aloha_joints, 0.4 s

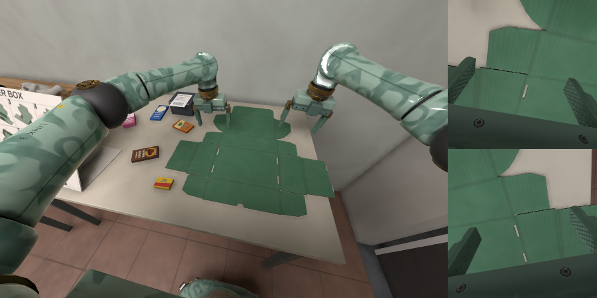R joints 103 18 -85 52 127 -110 69, 666 -157 122, 0 10 -100, 0 -100 -10, 110. L joints 101 19 -89 54 124 -103 67, 664 155 85, 0 -9 -100, 0 -100 9, 110. Torso joints 216. Base. Head 12 48. Camera 198 16 467, 65 14 -74, 21 -98 0
[1.765, 0.330, -1.550, 0.936, 2.171, -1.802, 1.165, 1.00, 1.806, 0.318, -1.490, 0.904, 2.222, -1.923, 1.205, 1.00, 0.216, 0.000, 0.000, 0.000, 0.209, 0.838]

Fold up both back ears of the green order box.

[1.671, 0.323, -1.548, 0.908, 2.075, -1.701, 1.100, 1.00, 1.663, 0.295, -1.487, 0.876, 2.065, -1.760, 1.107, 1.00, 0.216, 0.000, 0.000, 0.000, 0.209, 0.838]
